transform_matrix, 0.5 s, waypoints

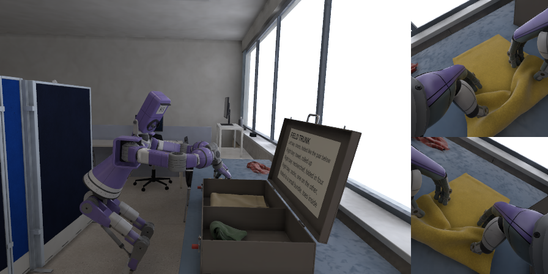R 626 -71 30, -20 18 -96, 98 9 -19, 46, tips 15 16 125, 21 78 125, 3 78 126, -13 78 121. L 625 65 30, -20 -17 -96, -98 8 19, 47, tips 14 -16 124, 21 -78 125, 4 -78 125, -13 -78 122. Base. Camera 475 -1727 543, 2 99 -12, 100 -2 3
right matrix: -0.051 0.978 -0.201 0.626 0.981 0.087 0.175 -0.071 0.189 -0.188 -0.964 0.030; gripper: 0.046; thumb: 0.015 0.016 0.125; index: 0.021 0.078 0.125; middle: 0.003 0.078 0.126; ring: -0.013 0.078 0.121
left matrix: -0.045 -0.978 -0.204 0.625 -0.982 0.081 -0.170 0.065 0.183 0.193 -0.964 0.030; gripper: 0.047; thumb: 0.014 -0.016 0.124; index: 0.021 -0.078 0.125; middle: 0.004 -0.078 0.125; ring: -0.013 -0.078 0.122
base: 0.000 0.000 0.000

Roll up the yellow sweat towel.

right matrix: -0.065 0.990 -0.125 0.626 0.980 0.087 0.179 -0.071 0.188 -0.111 -0.976 0.027; gripper: 0.041; thumb: 0.015 0.020 0.125; index: 0.021 0.076 0.125; middle: 0.004 0.075 0.126; ring: -0.013 0.072 0.121
left matrix: -0.061 -0.991 -0.118 0.624 -0.982 0.081 -0.171 0.065 0.179 0.105 -0.978 0.026; gripper: 0.043; thumb: 0.015 -0.018 0.124; index: 0.021 -0.075 0.125; middle: 0.004 -0.077 0.125; ring: -0.013 -0.072 0.121
